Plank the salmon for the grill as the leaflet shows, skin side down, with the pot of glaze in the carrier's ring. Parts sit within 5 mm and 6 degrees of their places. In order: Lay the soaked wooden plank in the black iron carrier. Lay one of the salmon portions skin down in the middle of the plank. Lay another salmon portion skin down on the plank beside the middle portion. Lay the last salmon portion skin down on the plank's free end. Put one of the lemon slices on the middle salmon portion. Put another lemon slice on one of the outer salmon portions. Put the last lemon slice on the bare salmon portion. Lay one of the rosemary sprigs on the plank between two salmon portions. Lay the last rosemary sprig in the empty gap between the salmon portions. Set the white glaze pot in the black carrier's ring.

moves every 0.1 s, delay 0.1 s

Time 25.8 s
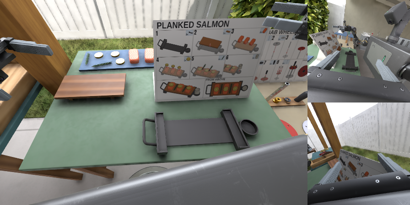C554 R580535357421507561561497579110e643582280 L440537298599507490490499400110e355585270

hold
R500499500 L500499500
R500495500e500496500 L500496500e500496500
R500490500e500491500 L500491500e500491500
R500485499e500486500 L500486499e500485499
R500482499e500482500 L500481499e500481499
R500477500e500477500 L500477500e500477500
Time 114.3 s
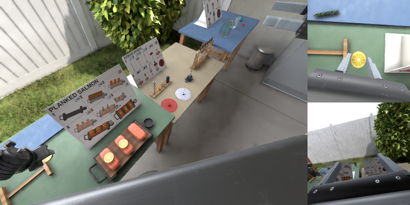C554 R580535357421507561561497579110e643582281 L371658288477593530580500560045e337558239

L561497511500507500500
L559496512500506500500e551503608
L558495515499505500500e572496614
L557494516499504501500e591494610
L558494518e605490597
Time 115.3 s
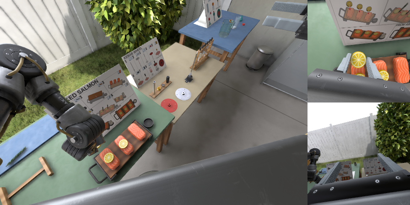C554 R580535357421507561561497579110e642582281 L430653304481592533587500549045e414551319

L557496521500499499500
L556497522
L556498524500498500500
L555501524500498500500
L551504523500498500500
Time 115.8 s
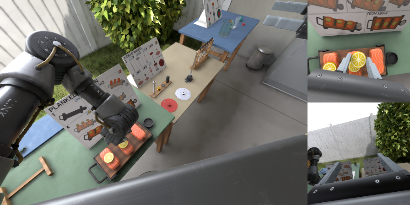C554 R580535357421507561561497579110e643581281 L455652313480593532586501551045e432548321

L544507521500498499500
L530510516
L518513511500499499500
L508510505
hold
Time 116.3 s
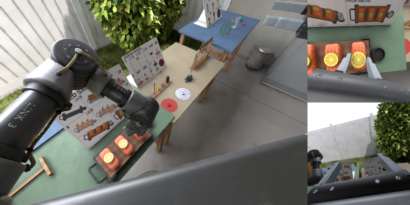C554 R580535357421507561561497579110e642581281 L471656321480593531585501553045e444552320

hold
L499500500
hold
L499504501
L499512501
L499518502
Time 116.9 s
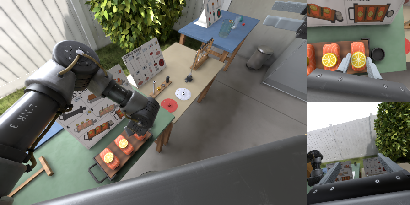C554 R580535357421507561561497579110e642582281 L472657322480593532585500553045e444553320

L499519503501500500500
L499515503501500500513
L499508501
hold
hold
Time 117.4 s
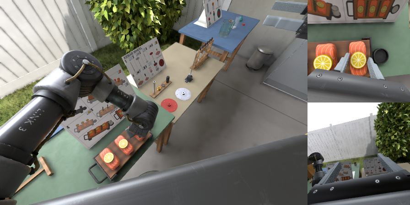C554 R580535357421507561561497579110e642582281 L471665323480593532585500553058e445559319

hold
hold
L501490499
L501481496
L495476493
L487479489499499500500
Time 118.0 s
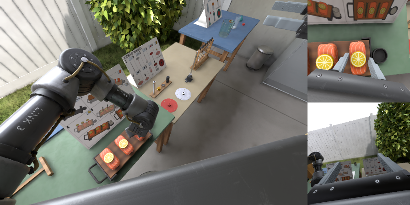C554 R580535357421507561561497579110e642582281 L471660322480593532585500553058e444555319

L473483484499498500500
L462487479499498500500
L451491476499497499500
L446493475498497499500e460491501
L442495474498497499500e460489500
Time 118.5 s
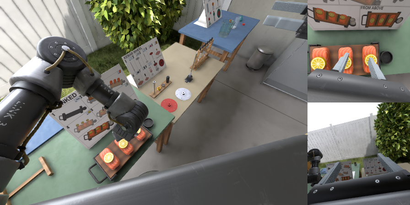C554 R580535357421507561561497579110e642582281 L458653314480593531583500555058e435551320

L443497475498497500500
L443499476498496500500
L442499477498496500492
L441501478498497499500
L440502479498497499500
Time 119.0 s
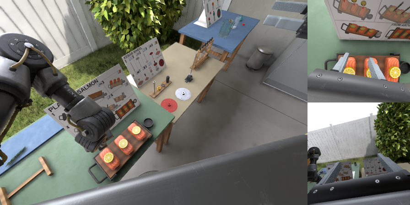C554 R580535357421507561561497579110e642581281 L430652303479594527580500560058e411548319

L441503480498496499500
L441503482498496499493e404507445
L441504484498496499500e401508428
L439505486499496499500e405510410
L439506488499496498500e418513396
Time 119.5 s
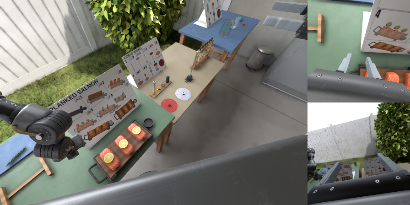C554 R580535357421507561561497579110e642582281 L399654293480595522576501565043e360553289

L439506490499496498492e435515392
L438506491499495498500e454509400
L438505492499495499492
L439505493499495499500
L440505494499496498500
